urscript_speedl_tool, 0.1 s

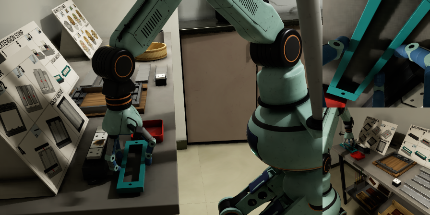R -125 487 863, 1 100 1, -100 1 1, 61, tips 0 -49 147, 26 21 145, -26 21 145. Base. Camera 510, -3 38 93, 100 9 0

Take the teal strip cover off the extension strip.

speedl(in_tool([0.003, 0.001, 0.022, 0.00, 0.00, 0.00]), a=5)
rq_move(174)
set_thumb([0.000, 0.000, 0.000])
set_index([0.000, 0.000, 0.000])
set_middle([0.000, 0.000, 0.000])
set_base([0.000, 0.000, 0.00])
